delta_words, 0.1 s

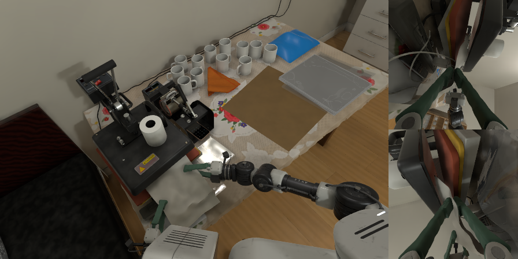R -126 894 446, -96 20 21, 19 98 -6, 1. L -217 888 297, 11 20 97, 1 -98 20, 1. Camera 1779, -9 80 59, 99 11 0

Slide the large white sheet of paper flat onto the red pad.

R right 0 close 1 L right 0 tipaway 0 close 1
